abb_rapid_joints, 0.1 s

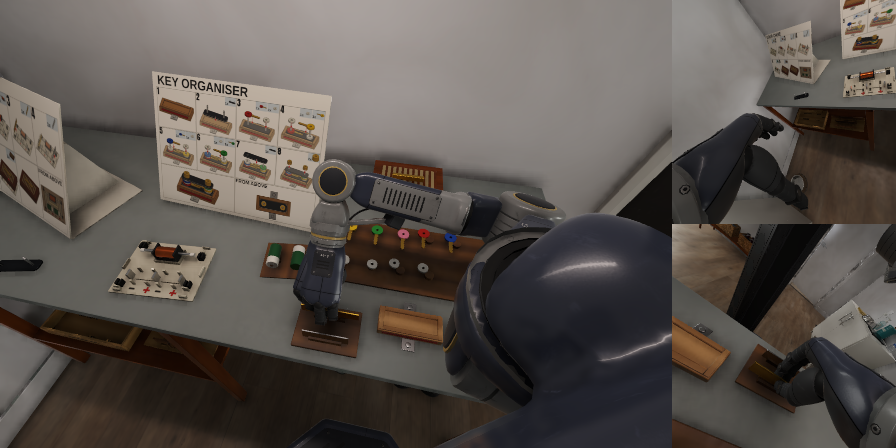R joints 62 64 -90 105 106 -97 -88, 303 -168 40, -5 4 -100, -70 72 6, 0, tips 15 40 124, 23 53 125, 6 53 126, -10 42 56, -22 42 51. L joints 94 92 -41 107 97 -101 16, 354 393 324, 0 0 -100, -100 0 0, 96, tips 15 12 123, 21 -106 124, 4 -106 125, -13 -107 122, -28 -104 102. Torso joints 509. Base. Head -34 50. Camera 96 -43 566, 54 -36 -76, -56 -83 0
T_ROB_R: MoveAbsJ [62.1,64.1,-89.9,104.9,105.6,-96.9,-87.9], vmax, fine, tool0;
T_ROB_R: g_MoveTo 0.0;
T_ROB_R: Set_thumb [14.9,39.8,123.9];
T_ROB_R: Set_index [23.2,52.9,125.1];
T_ROB_R: Set_middle [6.2,53.0,125.6];
T_ROB_R: Set_ring [-10.2,42.1,56.0];
T_ROB_R: Set_little [-21.8,41.6,51.4];
T_ROB_L: MoveAbsJ [93.5,91.5,-40.8,107.0,97.0,-100.7,16.3], vmax, fine, tool0;
T_ROB_L: g_MoveTo 96.0;
T_ROB_L: Set_thumb [15.1,12.0,123.1];
T_ROB_L: Set_index [21.1,-105.7,124.2];
T_ROB_L: Set_middle [4.0,-106.2,125.3];
T_ROB_L: Set_ring [-12.5,-106.9,121.5];
T_ROB_L: Set_little [-28.1,-104.4,102.2];
Set_torso [509.0];
Set_base [0.0,0.0,0.0];
Set_head [-33.9,49.6];

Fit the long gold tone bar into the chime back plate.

T_ROB_R: MoveAbsJ [61.9,64.5,-89.4,105.1,106.1,-97.2,-87.4], vmax, fine, tool0;
T_ROB_R: Set_thumb [16.1,49.6,120.6];
T_ROB_R: Set_index [22.0,47.5,123.1];
T_ROB_R: Set_middle [5.5,47.7,122.9];
T_ROB_R: Set_ring [-10.6,42.5,55.6];
T_ROB_R: Set_little [-21.1,40.7,52.1];
Set_head [-33.8,49.5];
